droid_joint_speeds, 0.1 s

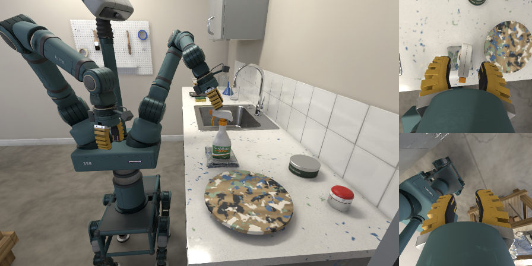R joints -26 30 22 107 -27 64 -7, 400 90 186, 0 0 -100, 94 -34 0, 38. L joints -5 -32 -20 132 -62 69 82, 246 468 266, 10 50 -86, 98 -20 0, 51. Torso joints 100. Camera 1010 323 486, -91 8 -41, 9 100 1

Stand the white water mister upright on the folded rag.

[0.00, -0.01, 0.00, 0.01, 0.00, 0.00, 0.00, 0.59, -0.01, -0.07, 0.39, -0.39, 0.29, 0.51, -0.23, 0.43, 0.000]
